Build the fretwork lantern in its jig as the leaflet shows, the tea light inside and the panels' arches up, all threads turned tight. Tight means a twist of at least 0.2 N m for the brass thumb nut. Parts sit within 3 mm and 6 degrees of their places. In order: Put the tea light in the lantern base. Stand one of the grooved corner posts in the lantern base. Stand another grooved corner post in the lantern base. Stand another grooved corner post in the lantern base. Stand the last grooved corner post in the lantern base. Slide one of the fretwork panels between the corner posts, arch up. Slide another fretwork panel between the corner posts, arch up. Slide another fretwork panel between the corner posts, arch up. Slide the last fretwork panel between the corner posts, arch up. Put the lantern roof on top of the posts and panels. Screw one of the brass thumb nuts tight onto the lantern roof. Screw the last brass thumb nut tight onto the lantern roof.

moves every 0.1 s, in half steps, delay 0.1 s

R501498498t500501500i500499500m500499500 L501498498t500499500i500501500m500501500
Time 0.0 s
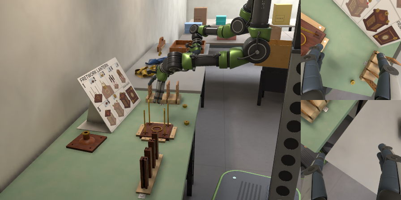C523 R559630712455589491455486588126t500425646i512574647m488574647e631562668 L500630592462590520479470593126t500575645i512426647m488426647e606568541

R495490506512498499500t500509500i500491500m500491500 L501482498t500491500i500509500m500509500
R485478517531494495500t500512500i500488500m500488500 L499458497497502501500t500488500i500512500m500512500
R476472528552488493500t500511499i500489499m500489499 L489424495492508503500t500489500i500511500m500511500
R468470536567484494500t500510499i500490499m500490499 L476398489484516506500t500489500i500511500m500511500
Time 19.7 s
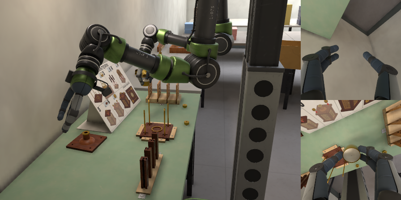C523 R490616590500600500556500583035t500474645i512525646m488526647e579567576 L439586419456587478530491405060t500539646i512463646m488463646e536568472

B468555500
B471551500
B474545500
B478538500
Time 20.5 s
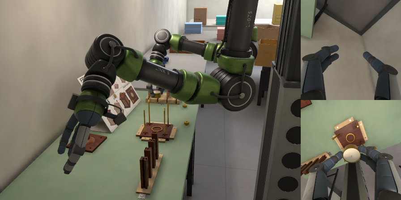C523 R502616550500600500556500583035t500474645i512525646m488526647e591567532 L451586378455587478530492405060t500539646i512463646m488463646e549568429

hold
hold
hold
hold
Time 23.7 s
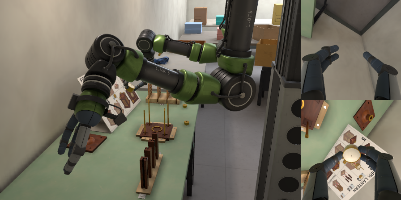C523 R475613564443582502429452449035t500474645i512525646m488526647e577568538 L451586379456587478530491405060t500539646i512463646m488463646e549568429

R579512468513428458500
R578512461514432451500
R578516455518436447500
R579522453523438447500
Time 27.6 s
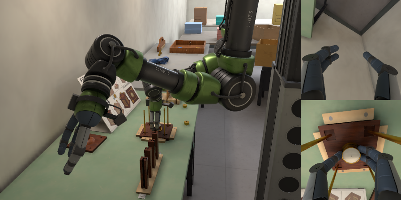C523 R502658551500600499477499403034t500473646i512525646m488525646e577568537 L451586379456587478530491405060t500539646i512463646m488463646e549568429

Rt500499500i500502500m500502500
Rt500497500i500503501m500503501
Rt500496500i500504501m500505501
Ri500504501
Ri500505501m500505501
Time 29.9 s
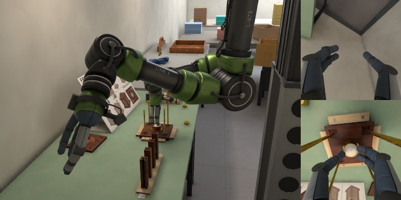C523 R502651551500600500477500403024t500479646i512521647m488521646e580568537 L451586379456587478530491405060t500539646i512463646m488463646e549568429

Rt500504500i500495500m500495500
Rt500503499i500498499m500498500
Rt500506498i500495499m500496499
Rt500501500i500499500m500498500
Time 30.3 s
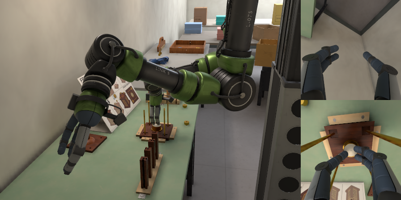C523 R502651551500600500477500403013t500485645i512515646m488516646e580568537 L451586379456587478530491405060t500539646i512463646m488463646e549568429

Rt500499500
Rt500497501
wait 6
R502504501
R502510501
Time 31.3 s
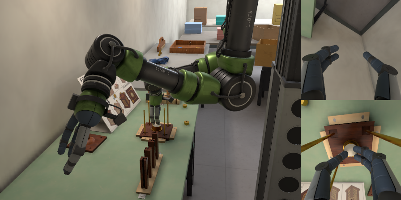C523 R502651551500600500477500403012t500485646i512514647m488514646e580568537 L451586379456587478530491405060t500539646i512463646m488463646e549568429

R502514501
R500516500
R500516500
R502516501
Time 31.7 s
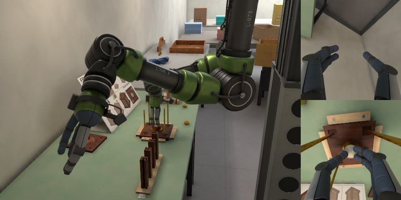C523 R502653551500600500477501403012t500485645i512514646m488514646e579568537 L451586379456587478530491405060t500539646i512463646m488463646e549568429

R502514501
hold
R502514501
Rm500501501
hold
Ri500501501
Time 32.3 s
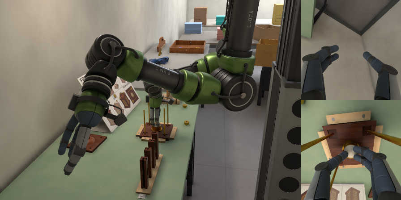C523 R502653551500600501477501403011t500485645i512514646m488513646e578568537 L451586379455587478530491405060t500539646i512463646m488463646e549568429

R502506501
R502492501t500500501
R502482501m500502501
R502482501
Rm500501500
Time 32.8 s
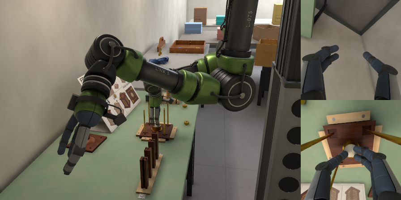C523 R501652551500600500477500403012t500485646i512514647m488514647e579568537 L451586379456587478530491405060t500539646i512463646m488463646e549568429

Rm500499500
hold
hold
R502498501t500498500i500502500m500502500
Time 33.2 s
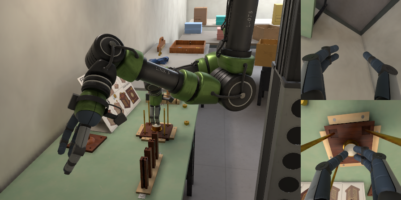C523 R502651551500600500477500403012t500485646i512514647m488514647e579568537 L451586379456587478530491405060t500539646i512463646m488463646e549568429

R502496501t500489500i500510500m500511500
R502494501t500481500i500518500m500519500
R503488499
R503470499t500491499
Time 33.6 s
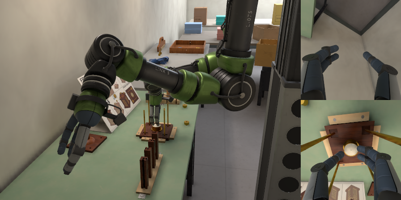C523 R502650551500600500477500403038t500471646i512526647m488527647e580568537 L451586379456587478530491405060t500539646i512463646m488463646e549568429

R503448499
R502428501
R501414498501498503500
R501402487504486511500
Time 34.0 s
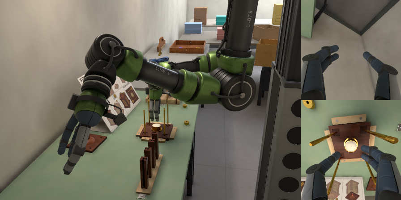C523 R502642551500600500477500403049t500466645i512533647m488533647e582568537 L451586379456587478530491405060t500539646i512463646m488463646e549568429

R500396471510474522500
R499404455511458534500
R499420442512448541500
R499434427508438544500
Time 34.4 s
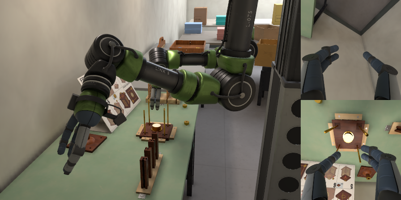C523 R501626546487599504492503400050t500466645i512533647m488533647e590568539 L451586379456587478530491405060t500539646i512463646m488463646e549568429

R496444414507432541500
R491452401504428533500
R488460388503424526500
R486468379503422517500
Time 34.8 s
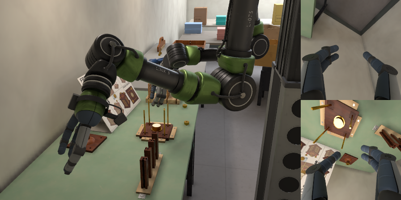C523 R499617532465594499528510405050t500466645i512533647m488533647e603565546 L451586379456587478530491405060t500539646i512463646m488463646e549568429

R487476372504422511500
R487488368500422504500
R489500367497422501500
R491514368491422496500
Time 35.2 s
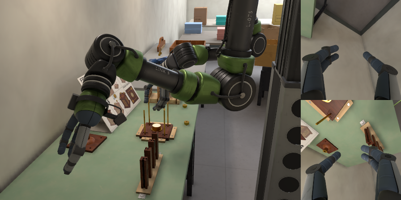C523 R496613508465592483570514430050t500466645i512533647m488533647e601565551 L451586379456587478530491405060t500539646i512463646m488463646e549568429

R496530372489422490500
R496546381486426487500
R498560395487434485500
R498564424489452486500
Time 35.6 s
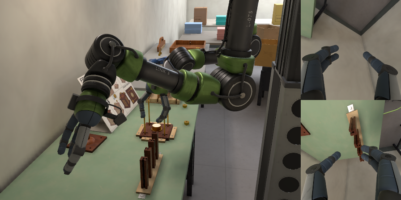C523 R496618489479592468591507460050t500466645i512533647m488533647e597566549 L451586379456587478530491405060t500539646i512463646m488463646e549568429

R498560453492470489500
R499542478495484496500
R502522492
hold
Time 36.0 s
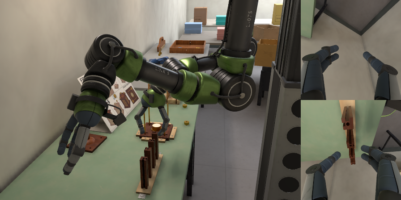C523 R495627481490592461597500476050t500466645i512533647m488533647e591567544 L451586379456587478530491405060t500539646i512463646m488463646e549568429

hold
hold
hold
R503522499t500505500i500494499m500494499
R503544499499502497500
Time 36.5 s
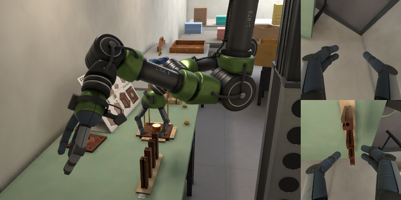C523 R495628481490592461597501477050t500466645i512533647m488533647e591567544 L451586379456587478530491405060t500539646i512463646m488463646e549568429

R503558499t500505500m500495500
R503556499t500501500i500499500m500500501
R502538501t500504500i500497500m500497500
Rt500502500i500498500
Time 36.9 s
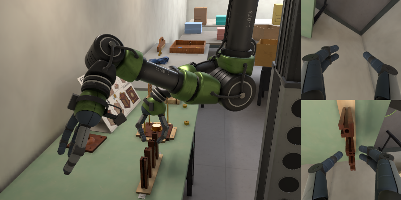C523 R495637481491592461597499476040t500471645i512527646m488528647e589568543 L451586379456587478530491405060t500539646i512463646m488463646e549568429

Rt500503500
Rt500500501i500501500m500499500
Rt500500501i500500501
Rt500499500
R502500501t500506499i500492500m500492500
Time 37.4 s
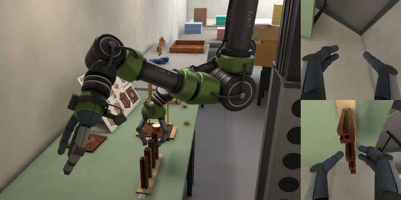C523 R495638481491591461597499476035t500473646i512526647m488525647e589568543 L451586379456587478530491405060t500539646i512463646m488463646e549568429

R502502501501500503500i500494500m500490500
Ri500494500m500495500
Rt500505500i500494500m500496500
hold
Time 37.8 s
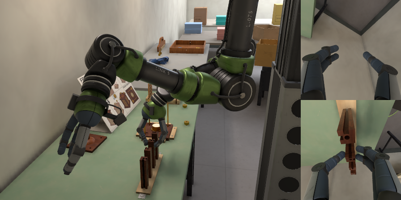C523 R495639481490592461597500476023t500479645i512519647m488518647e589568543 L451586379456587478530491405060t500539646i512463646m488463646e549568429

Rt500502501i500499500m500499500
Rt500502499i500498499m500497499
Rt500505498i500495498m500495498
R503490499t500506497i500494498m500494498
R503470499t500507497i500493498m500493498
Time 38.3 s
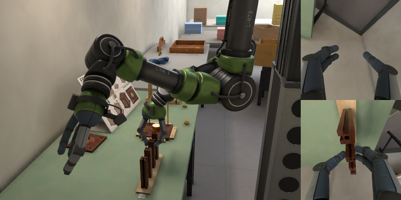C523 R495639481490592461597500476018t500481645i512517647m488517646e589568543 L451586379456587478530491405060t500539646i512463646m488463646e549568429

R502450501t500507498
R504432502i500494498
R505412504m500494498
R507392510499504502500
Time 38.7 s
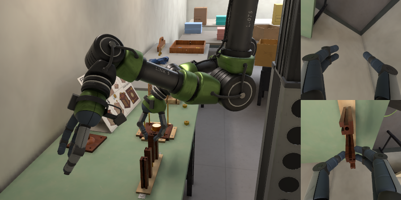C523 R496629481490592461597500476018t500481645i512516647m488516646e591567544 L451586379456587478530491405060t500539646i512463646m488463646e549568429

R510378520500508500500
R518372533500514500500
R525378551500522500500
R534392573500532500500
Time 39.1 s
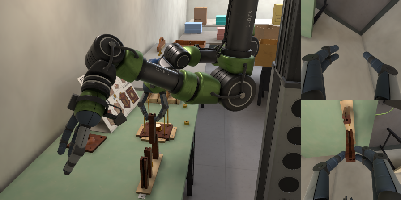C523 R497611484488591462596501471018t500481645i512516647m488516646e593567546 L451586379456587478530491405060t500539646i512463646m488463646e549568429

R540412594498542499500
R544428609498548499500
R544440618500556500500
R541446621500562500500
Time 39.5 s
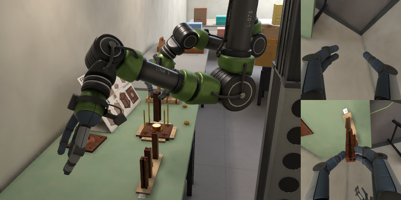C523 R504595502478591465584500446018t500481645i512516647m488516646e606564551 L451586379456587478530491405060t500539646i512463646m488463646e549568429

R534450622500570500500
R523452621500574500500
R511458618500580500500
R499464616501582498500
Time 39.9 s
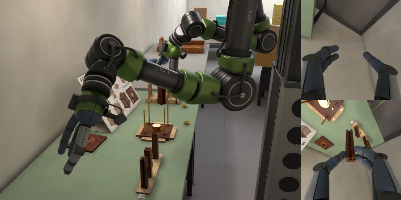C523 R508588519467591474561500421018t500481645i512516647m488516646e613561551 L451586379456587478530491405060t500539646i512463646m488463646e549568429

R488474616501582498500
R474486621500580500500
R462498624500578500500
R452512626502572501500
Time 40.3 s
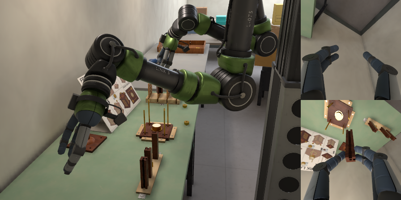C523 R505584539460591490520499402018t500481645i512516647m488516646e611562545 L451586379456587478530491405060t500539646i512463646m488463646e549568429

R450528620503564499500
R450546611503554499500
R458558591500542500500
R471564562500528500500
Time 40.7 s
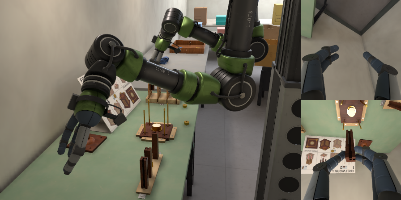C523 R497589558459591505485499401018t500481645i512516647m488516646e600566537 L451586379456587478530491405060t500539646i512463646m488463646e549568429

R484554534
hold
R500514504502502501500
hold
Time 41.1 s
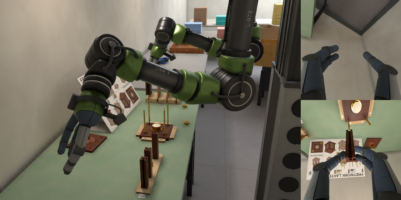C523 R494597564460591508477498403018t500481645i512516647m488516646e596567536 L451586379456587478530491405060t500539646i512463646m488463646e549568429

hold
hold
R500512500
R500524500501498498500
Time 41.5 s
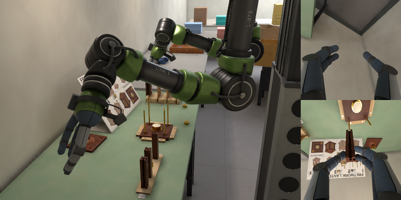C523 R494597564460591509476499403018t500481645i512516647m488516646e596567536 L451586379456587478530491405060t500539646i512463646m488463646e549568429

R500532500
R502532501
R502528501
R502526501
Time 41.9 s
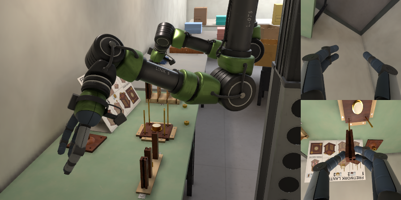C523 R494602564461592509477500403018t500481645i512516647m488516646e596567536 L451586379456587478530491405060t500539646i512463646m488463646e549568429

hold
hold
R503502499
hold
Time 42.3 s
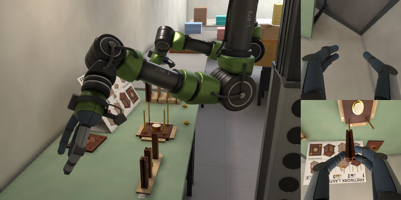C523 R494605564461592509477500403018t500481645i512516647m488516646e597567536 L451586379456587478530491405060t500539646i512463646m488463646e549568429

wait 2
R502520501
R502542501
R504564502
R504572502
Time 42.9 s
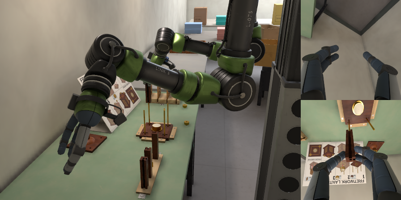C523 R494609564461592509477500403018t500481645i512516647m488516646e598567536 L451586379456587478530491405060t500539646i512463646m488463646e549568429

R502576501
R502576501
R502576501
R502576501
